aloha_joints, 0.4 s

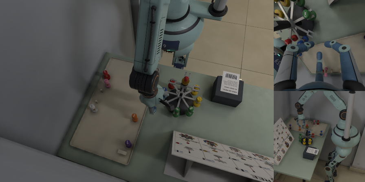R joints -3 35 104 9 45 48, 450 50 919, -17 10 -98, 61 -77 -18, 33, tips 0 -25 146, 21 12 147, -21 12 147. Torso joints 313. Base. Camera 770 129 1677, -41 -20 -89, -32 95 -7
[-0.048, 0.615, 1.817, 0.152, 0.793, 0.834, 0.23, 0.000, -0.025, 0.146, 0.021, 0.012, 0.147, -0.021, 0.012, 0.147, 0.313, 0.000, 0.000, 0.000]

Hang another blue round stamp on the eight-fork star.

[0.075, 0.517, 2.099, 0.178, 0.652, 0.523, 0.23, 0.000, -0.024, 0.147, 0.021, 0.012, 0.147, -0.021, 0.012, 0.147, 0.313, 0.000, 0.000, 0.000]
